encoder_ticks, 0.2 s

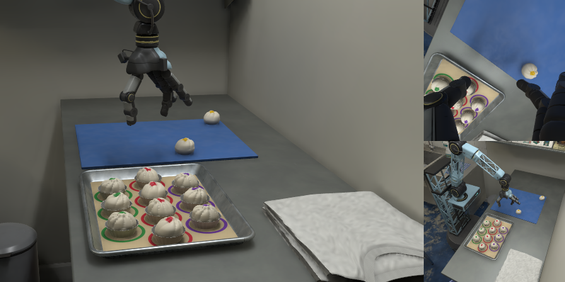R joints 2 10 3 115 -1 54 -33, 597 14 151, 2 0 -100, 82 57 1, 95, tips 0 -61 176, 30 125 157, 0 58 178, -30 125 157. Torso joints 384. Base. Camera 368 -1397 523, 26 92 -30, 96 -27 3
2065,2164,2086,3355,2041,2662,1677,95,0,-61,176,30,125,157,0,58,178,-30,125,157,384,0,0,2048

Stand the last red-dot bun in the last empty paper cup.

2044,2173,2097,3341,2042,2670,1708,116,0,-73,176,30,124,157,0,69,178,-30,124,157,384,0,0,2048
